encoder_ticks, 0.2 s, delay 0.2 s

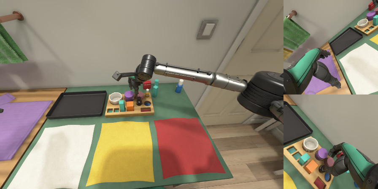R joints 88 32 -85 101 50 -69 58, 559 -8 912, 2 1 -100, 96 28 2, 39, tips 15 20 125, 24 73 125, 6 74 125, -10 40 66, -22 39 59. L joints 107 125 -83 136 89 -68 11, 330 432 1010, -1 1 -100, -100 0 1, 96, tips 15 12 123, 21 -106 124, 4 -106 125, -13 -107 122, -28 -104 102. Torso joints 227. Base. Head -5 36. Camera 150 -8 1280, 71 -7 -70, -9 -100 1
3054,2410,1081,3197,2617,1268,2711,39,15,20,125,24,73,125,6,74,125,-10,40,66,-22,39,59,3264,3471,1107,3591,3065,1280,2178,96,15,12,123,21,-106,124,4,-106,125,-13,-107,122,-28,-104,102,227,0,0,2048,1991,2458

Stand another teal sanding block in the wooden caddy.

3056,2497,1097,3127,2778,1397,2412,40,15,19,125,24,74,125,6,74,125,-10,40,66,-22,39,59,3264,3471,1109,3591,3066,1278,2178,96,15,12,123,21,-106,124,4,-106,125,-13,-107,122,-28,-104,102,226,0,0,2048,1991,2457
